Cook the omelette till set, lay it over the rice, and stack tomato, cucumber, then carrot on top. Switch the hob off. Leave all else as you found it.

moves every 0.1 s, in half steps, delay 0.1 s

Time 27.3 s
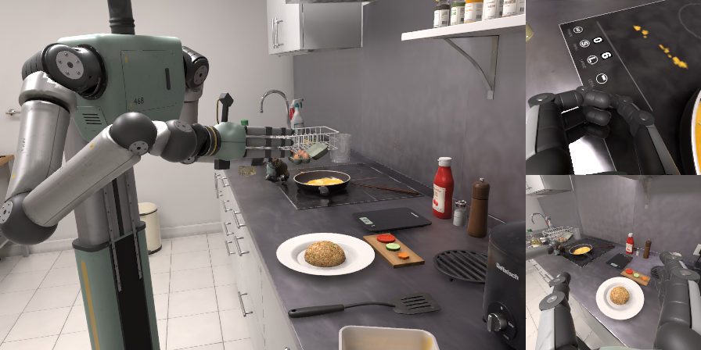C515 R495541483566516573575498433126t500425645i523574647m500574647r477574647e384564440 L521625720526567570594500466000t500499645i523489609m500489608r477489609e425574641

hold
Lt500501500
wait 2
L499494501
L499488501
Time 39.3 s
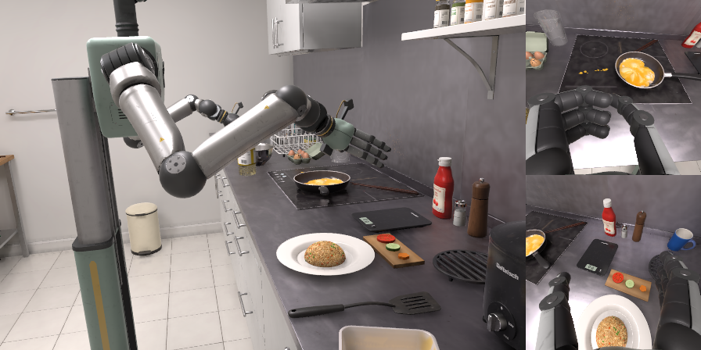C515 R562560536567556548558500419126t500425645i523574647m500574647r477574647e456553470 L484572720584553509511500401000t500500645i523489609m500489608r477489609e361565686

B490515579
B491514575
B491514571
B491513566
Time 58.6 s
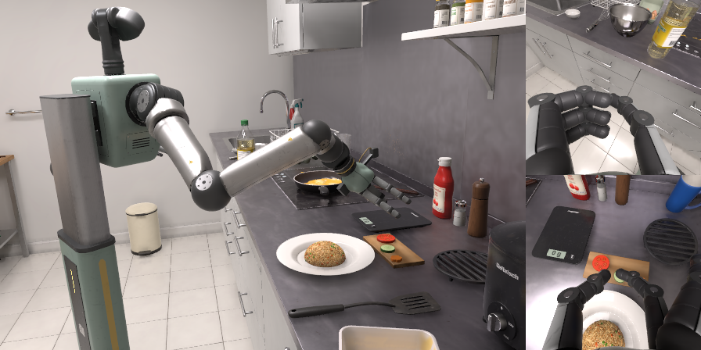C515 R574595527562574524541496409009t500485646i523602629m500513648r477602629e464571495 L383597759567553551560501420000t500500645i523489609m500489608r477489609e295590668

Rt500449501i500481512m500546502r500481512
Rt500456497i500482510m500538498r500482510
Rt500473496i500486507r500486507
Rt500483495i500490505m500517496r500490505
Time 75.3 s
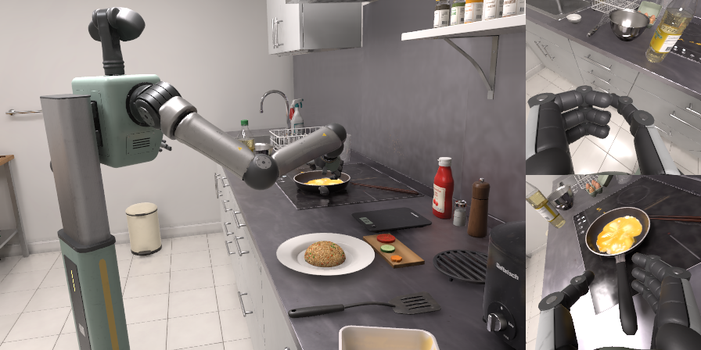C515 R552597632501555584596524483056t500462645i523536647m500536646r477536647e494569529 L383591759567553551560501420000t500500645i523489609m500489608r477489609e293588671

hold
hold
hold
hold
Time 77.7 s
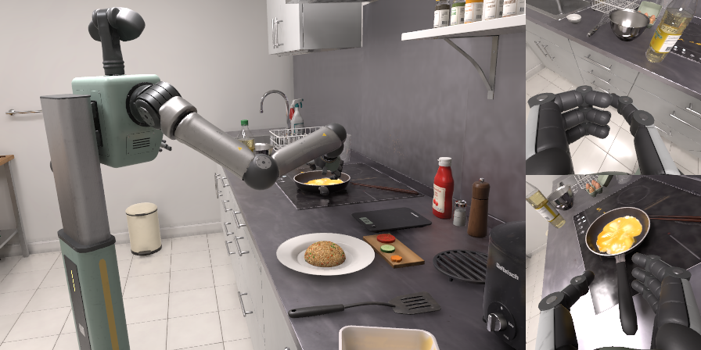C515 R552597632501555584596524483056t500462645i523536647m500536646r477536647e494569529 L383591759567553551560501420000t500500645i523489609m500489608r477489609e293588671

hold
hold
hold
hold
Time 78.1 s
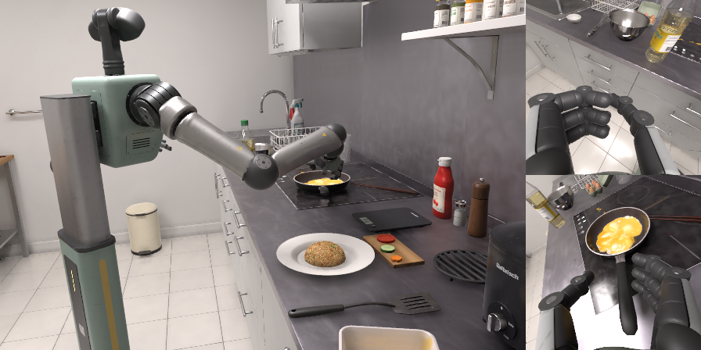C515 R552597632501555584596524483056t500462645i523536647m500536646r477536647e494569529 L383591759567553551560501420000t500500645i523489609m500489608r477489609e293588671

hold
hold
hold
hold
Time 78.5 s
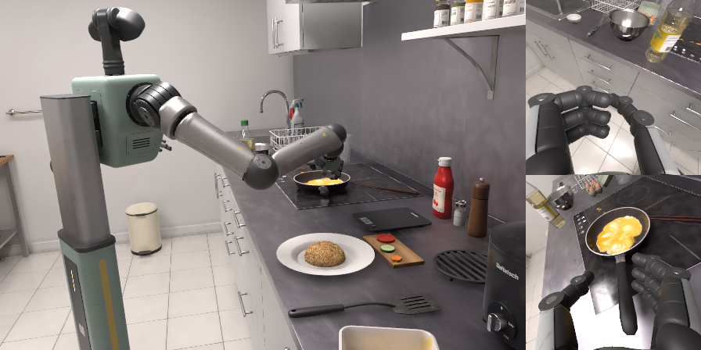C515 R552597632501555584596524483056t500462645i523536647m500536646r477536647e494569529 L383591759567553551560501420000t500500645i523489609m500489608r477489609e293588671

hold
hold
hold
hold
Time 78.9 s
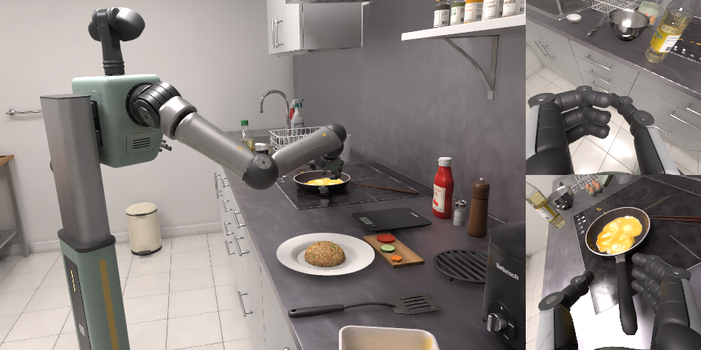C515 R552597632501555584596524483056t500462645i523536647m500536646r477536647e494569529 L383591759567553551560501420000t500500645i523489609m500489608r477489609e293588671

hold
hold
hold
hold
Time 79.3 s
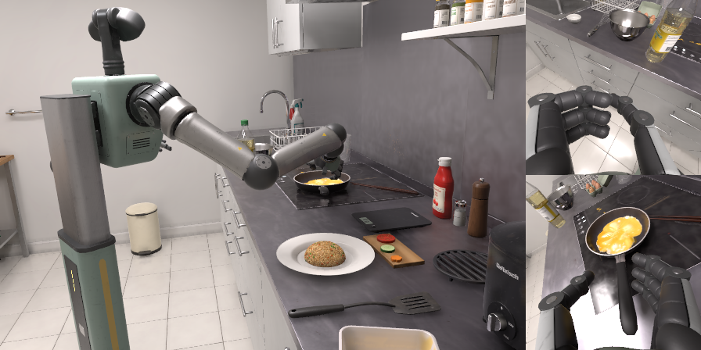C515 R552597632501555584596524483056t500462645i523536647m500536646r477536647e494569529 L383591759567553551560501420000t500500645i523489609m500489608r477489609e293588671

hold
hold
hold
hold
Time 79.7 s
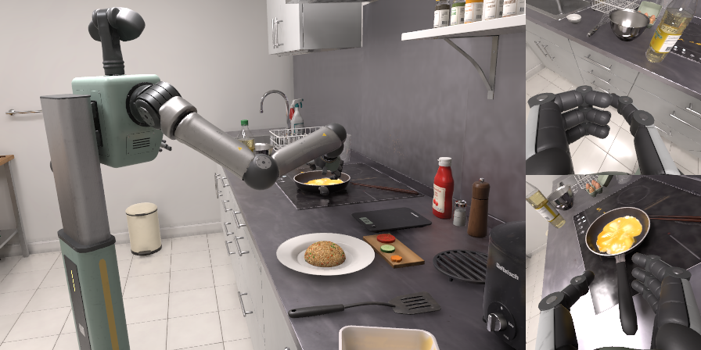C515 R552597632501555584596524483056t500462645i523536647m500536646r477536647e494569529 L383591759567553551560501420000t500500645i523489609m500489608r477489609e293588671

hold
hold
hold
hold
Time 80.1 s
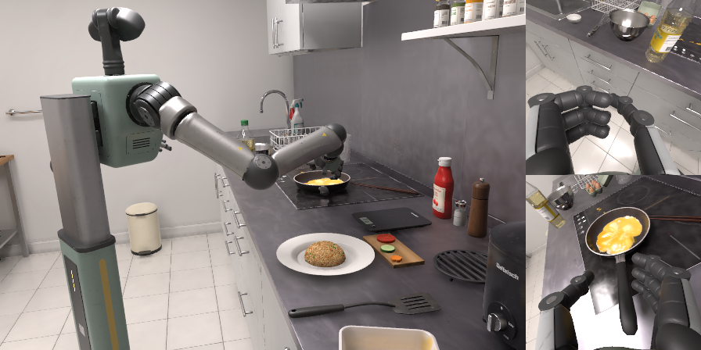C515 R552597632501555584596524483056t500462645i523536647m500536646r477536647e494569529 L383591759567553551560501420000t500500645i523489609m500489608r477489609e293588671

hold
hold
hold
hold
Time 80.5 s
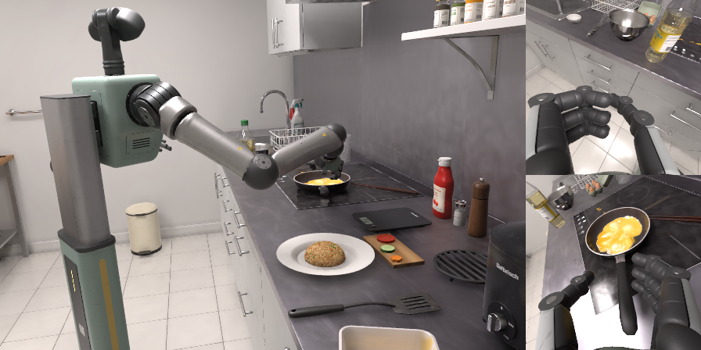C515 R552597632501555584596524483056t500462645i523536647m500536646r477536647e494569529 L383591759567553551560501420000t500500645i523489609m500489608r477489609e293588671

hold
hold
hold
hold
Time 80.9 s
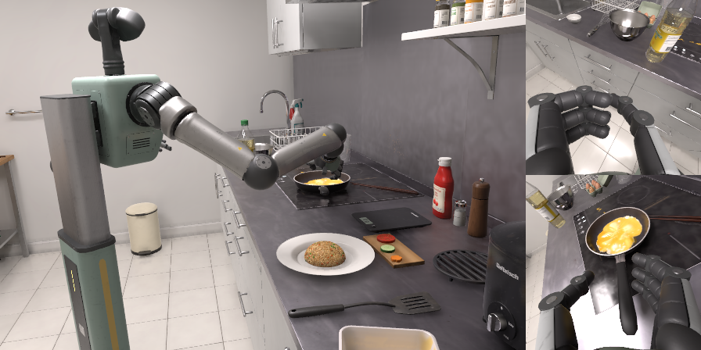C515 R552597632501555584596524483056t500462645i523536647m500536646r477536647e494569529 L383591759567553551560501420000t500500645i523489609m500489608r477489609e293588671

hold
hold
hold
hold
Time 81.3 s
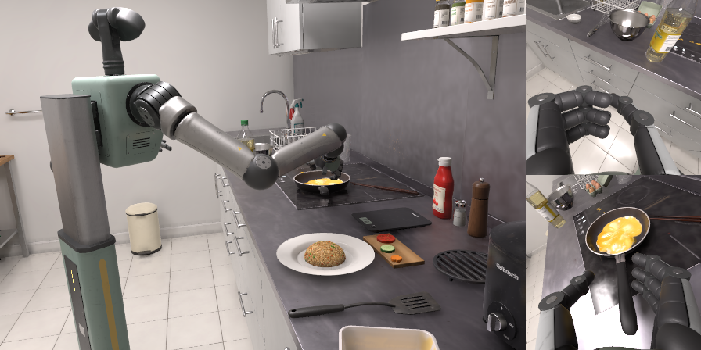C515 R552597632501555584596524483056t500462645i523536647m500536646r477536647e494569529 L383591759567553551560501420000t500500645i523489609m500489608r477489609e293588671

hold
hold
hold
hold
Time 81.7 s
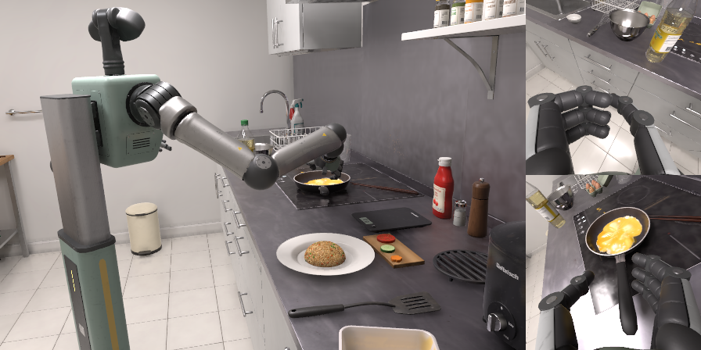C515 R552597632501555584596524483056t500462645i523536647m500536646r477536647e494569529 L383591759567553551560501420000t500500645i523489609m500489608r477489609e293588671

hold
hold
hold
hold
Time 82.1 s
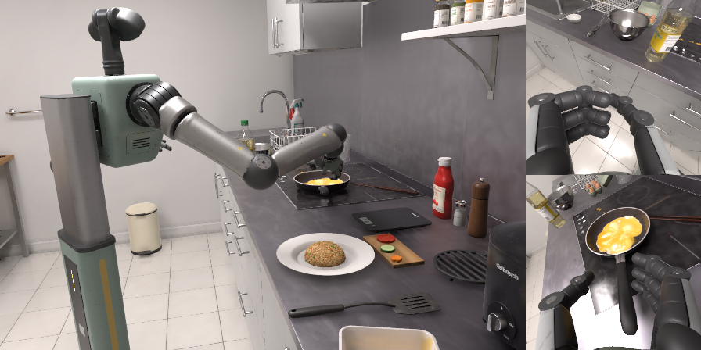C515 R552597632501555584596524483056t500462645i523536647m500536646r477536647e494569529 L383591759567553551560501420000t500500645i523489609m500489608r477489609e293588671

hold
hold
hold
hold
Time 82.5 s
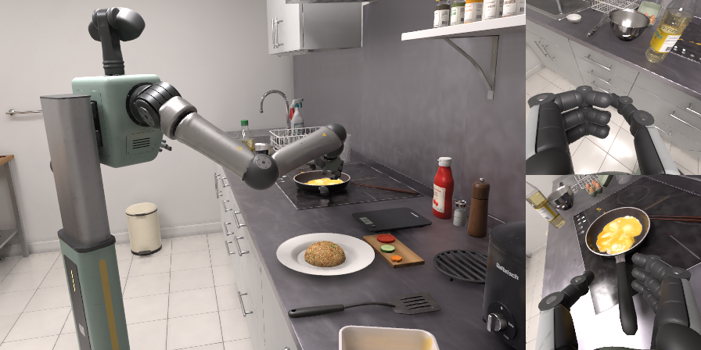C515 R552597632501555584596524483056t500462645i523536647m500536646r477536647e494569529 L383591759567553551560501420000t500500645i523489609m500489608r477489609e293588671

hold
hold
hold
hold
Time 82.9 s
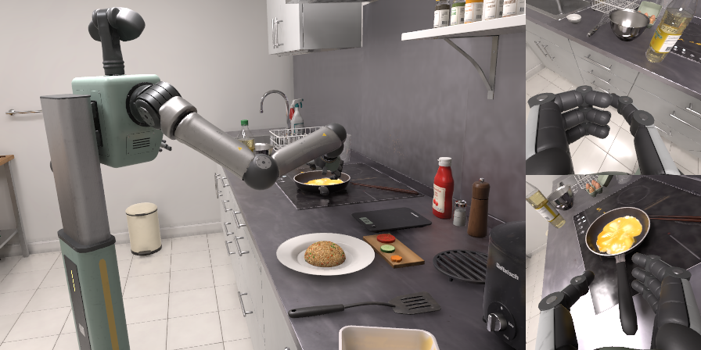C515 R552597632501555584596524483056t500462645i523536647m500536646r477536647e494569529 L383591759567553551560501420000t500500645i523489609m500489608r477489609e293588671

hold
hold
hold
hold
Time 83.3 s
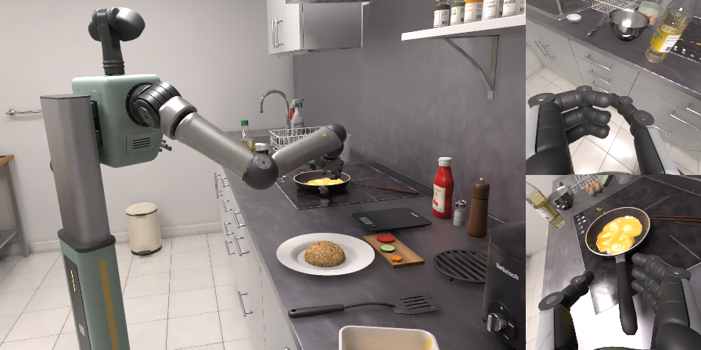C515 R552597632501555584596524483056t500462645i523536647m500536646r477536647e494569529 L383591759567553551560501420000t500500645i523489609m500489608r477489609e293588671

hold
hold
hold
hold
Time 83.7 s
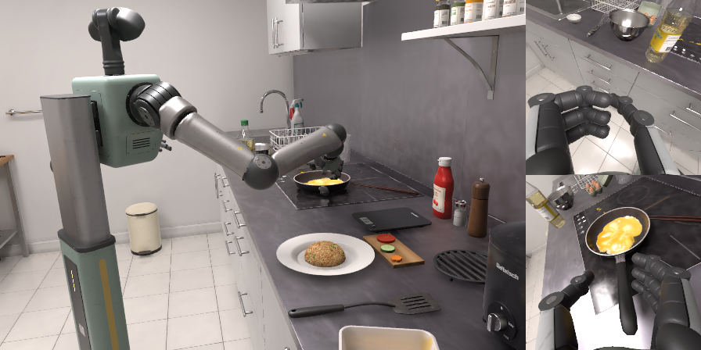C515 R552597632501555584596524483056t500462645i523536647m500536646r477536647e494569529 L383591759567553551560501420000t500500645i523489609m500489608r477489609e293588671

hold
hold
hold
hold
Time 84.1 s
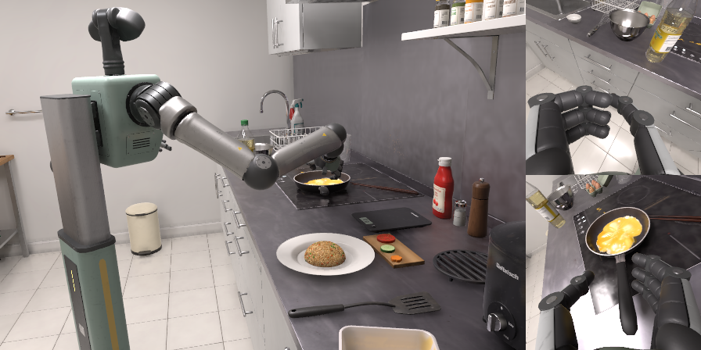C515 R552597632501555584596524483056t500462645i523536647m500536646r477536647e494569529 L383591759567553551560501420000t500500645i523489609m500489608r477489609e293588671

hold
hold
hold
hold
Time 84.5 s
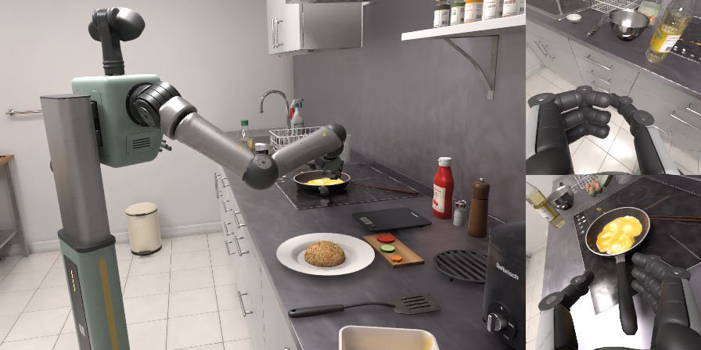C515 R552597632501555584596524483056t500462645i523536647m500536646r477536647e494569529 L383591759567553551560501420000t500500645i523489609m500489608r477489609e293588671

hold
hold
hold
hold
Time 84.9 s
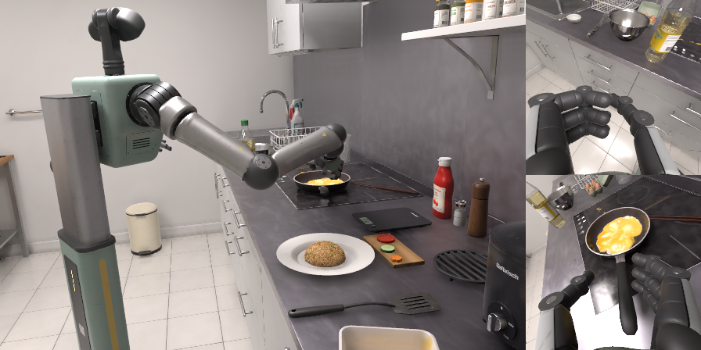C515 R552597632501555584596524483056t500462645i523536647m500536646r477536647e494569529 L383591759567553551560501420000t500500645i523489609m500489608r477489609e293588671

hold
hold
hold
hold
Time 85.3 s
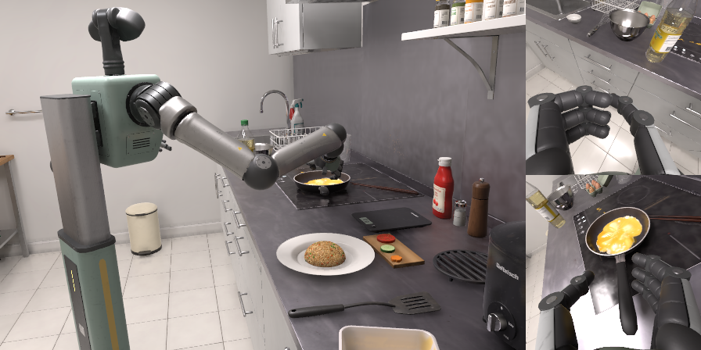C515 R552597632501555584596524483056t500462645i523536647m500536646r477536647e494569529 L383591759567553551560501420000t500500645i523489609m500489608r477489609e293588671

hold
hold
hold
hold
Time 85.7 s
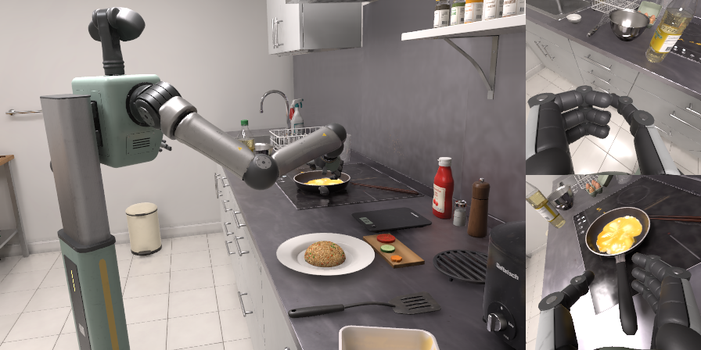C515 R552597632501555584596524483056t500462645i523536647m500536646r477536647e494569529 L383591759567553551560501420000t500500645i523489609m500489608r477489609e293588671

hold
hold
hold
hold
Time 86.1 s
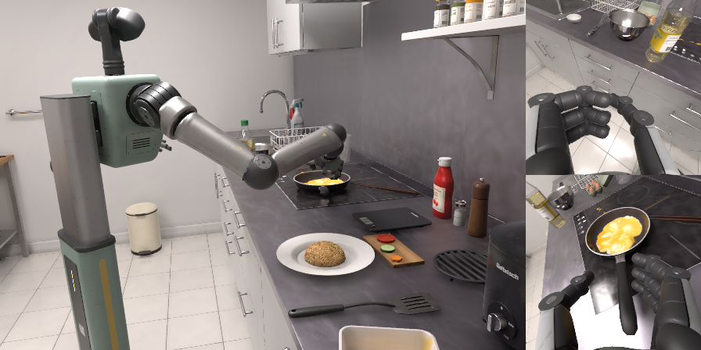C515 R552597632501555584596524483056t500462645i523536647m500536646r477536647e494569529 L383591759567553551560501420000t500500645i523489609m500489608r477489609e293588671

hold
hold
hold
hold
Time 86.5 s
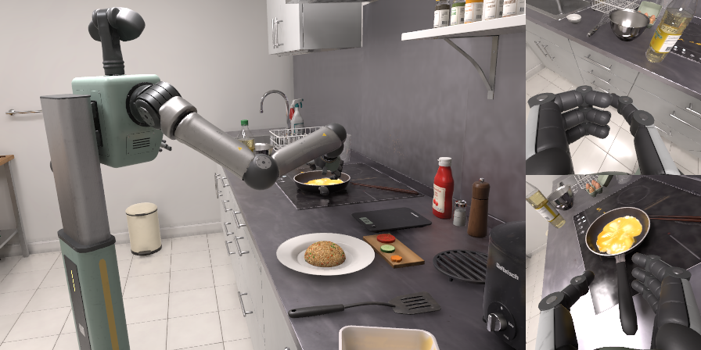C515 R552597632501555584596524483056t500462645i523536647m500536646r477536647e494569529 L383591759567553551560501420000t500500645i523489609m500489608r477489609e293588671

hold
hold
hold
hold
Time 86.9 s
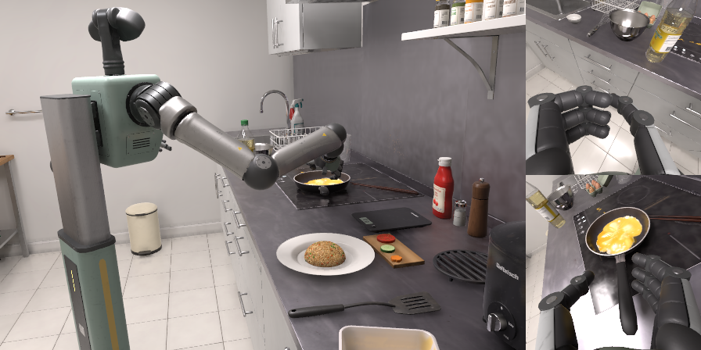C515 R552597632501555584596524483056t500462645i523536647m500536646r477536647e494569529 L383591759567553551560501420000t500500645i523489609m500489608r477489609e293588671

hold
hold
hold
hold
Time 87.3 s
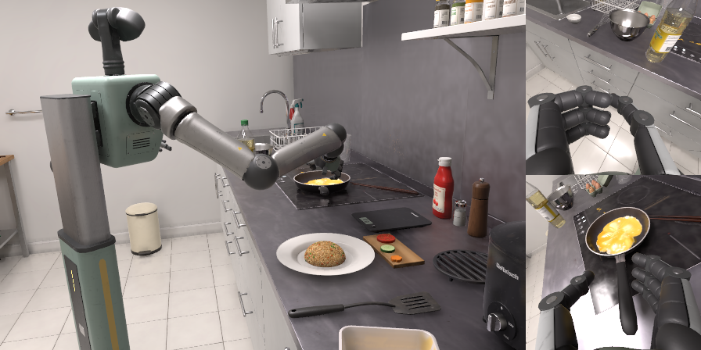C515 R552597632501555584596524483056t500462645i523536647m500536646r477536647e494569529 L383591759567553551560501420000t500500645i523489609m500489608r477489609e293588671

hold
hold
hold
hold
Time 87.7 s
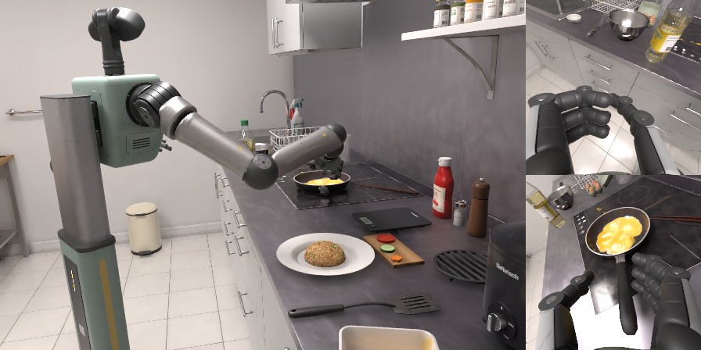C515 R552597632501555584596524483056t500462645i523536647m500536646r477536647e494569529 L383591759567553551560501420000t500500645i523489609m500489608r477489609e293588671

hold
hold
hold
hold
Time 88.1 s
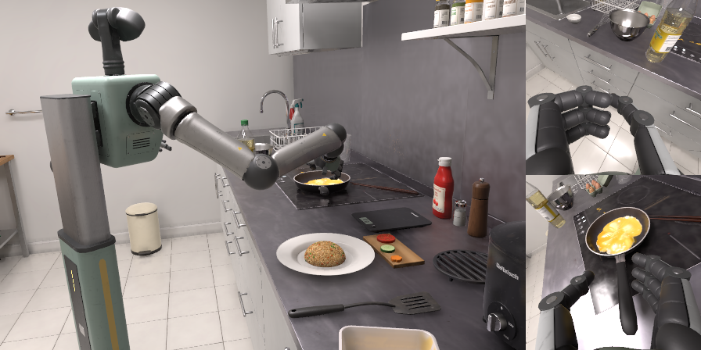C515 R552597632501555584596524483056t500462645i523536647m500536646r477536647e494569529 L383591759567553551560501420000t500500645i523489609m500489608r477489609e293588671

hold
hold
hold
hold
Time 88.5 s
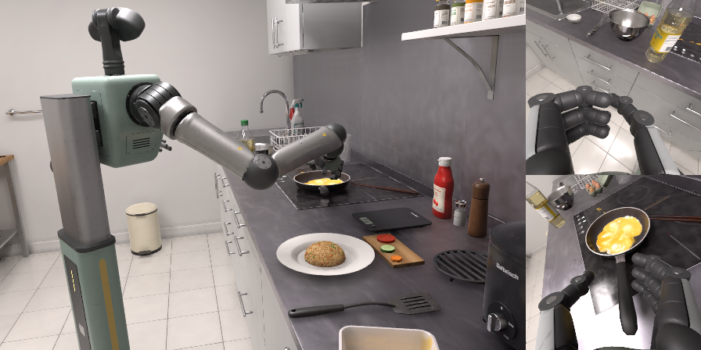C515 R552597632501555584596524483056t500462645i523536647m500536646r477536647e494569529 L383591759567553551560501420000t500500645i523489609m500489608r477489609e293588671

hold
hold
hold
hold
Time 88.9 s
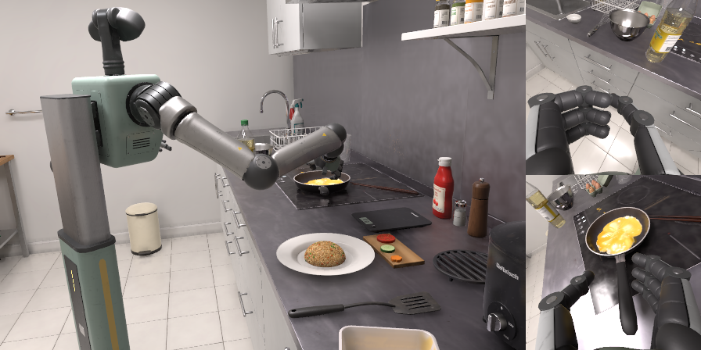C515 R552597632501555584596524483056t500462645i523536647m500536646r477536647e494569529 L383591759567553551560501420000t500500645i523489609m500489608r477489609e293588671

hold
hold
hold
hold
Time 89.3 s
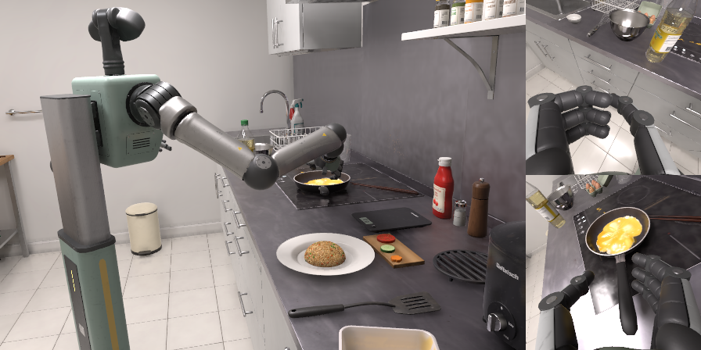C515 R552597632501555584596524483056t500462645i523536647m500536646r477536647e494569529 L383591759567553551560501420000t500500645i523489609m500489608r477489609e293588671

hold
hold
hold
hold
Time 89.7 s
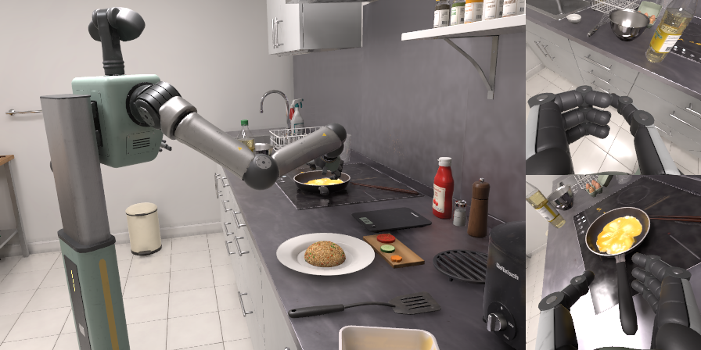C515 R552597632501555584596524483056t500462645i523536647m500536646r477536647e494569529 L383591759567553551560501420000t500500645i523489609m500489608r477489609e293588671

hold
hold
hold
hold
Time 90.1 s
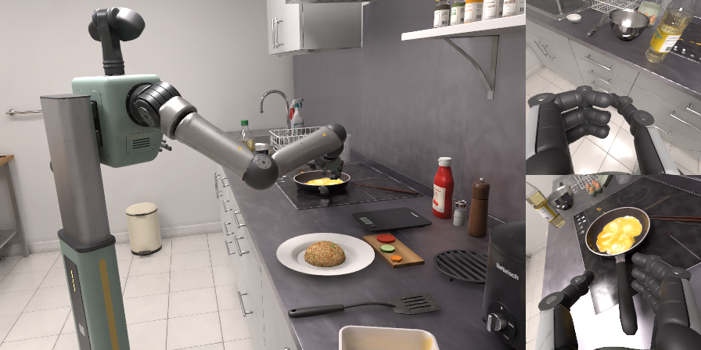C515 R552597632501555584596524483056t500462645i523536647m500536646r477536647e494569529 L383591759567553551560501420000t500500645i523489609m500489608r477489609e293588671

hold
hold
hold
hold
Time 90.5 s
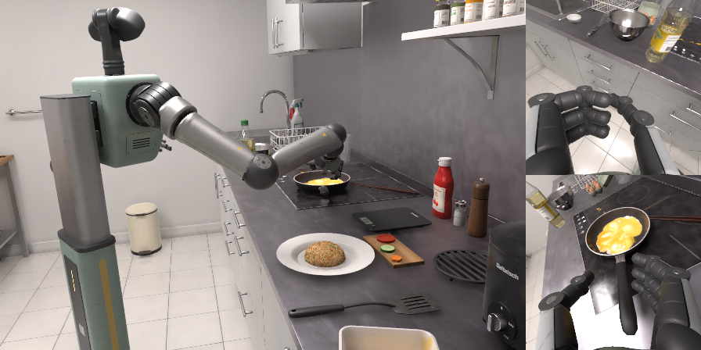C515 R552597632501555584596524483056t500462645i523536647m500536646r477536647e494569529 L383591759567553551560501420000t500500645i523489609m500489608r477489609e293588671

hold
hold
hold
hold
